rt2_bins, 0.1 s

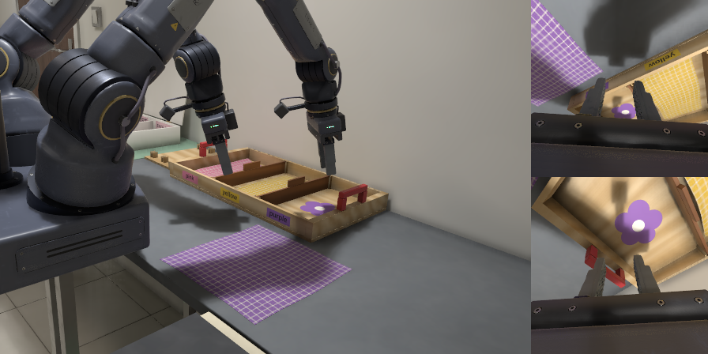R 568 -252 911, 21 -10 -97, 58 81 5, 36. L 384 -119 909, 27 -12 -96, 58 81 7, 36. Base. Camera -217 -819 1192, 68 66 -31, 71 -70 6

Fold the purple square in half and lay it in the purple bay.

0 114 116 128 130 130 114 172 122 126 128 130 130 114 172 128 128 128
